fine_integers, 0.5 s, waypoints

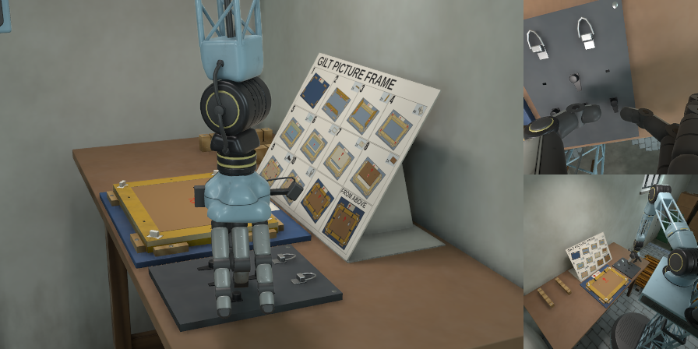R 440 -392 39, 0 0 -100, -33 -94 0, 28, tips 0 -27 158, 30 125 157, 0 25 160, -30 116 164. Base. Camera 26 -1308 538, 42 85 -31, 90 -45 0
44018,-39238,3927,-30946,5238,-3,2831,0,-2675,15752,3034,12477,15697,0,2487,15976,-3034,11586,16448,0,0,0

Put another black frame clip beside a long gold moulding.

43488,-40112,2808,-31004,5387,39,2839,0,-2649,15747,3034,12473,15717,0,2570,15958,-3034,12083,15993,-3,0,-1
